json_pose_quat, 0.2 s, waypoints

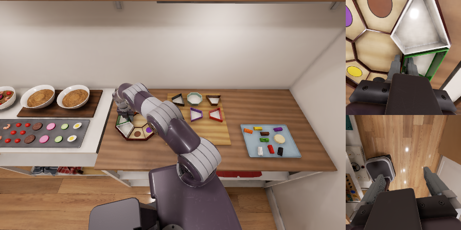R 379 -444 253, 0 0 -100, 0 -100 0, 94. L -215 637 31, -1 0 -100, -98 21 1, 18. Base. Head 78 56. Camera -46 71 844, 12 55 -83, 98 -21 0
{"right": {"position": [0.379, -0.444, 0.253], "rotation": [0.000, 1.000, 0.000, 0.000], "gripper": 0.094}, "left": {"position": [-0.215, 0.637, 0.031], "rotation": [0.001, 0.628, -0.778, -0.003], "gripper": 0.018}, "base": [0.000, 0.000, 0.000], "head": [1.362, 0.977]}

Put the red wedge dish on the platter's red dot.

{"left": {"position": [-0.215, 0.636, 0.050], "rotation": [0.001, 0.623, -0.782, 0.001]}, "head": [1.359, 0.977]}
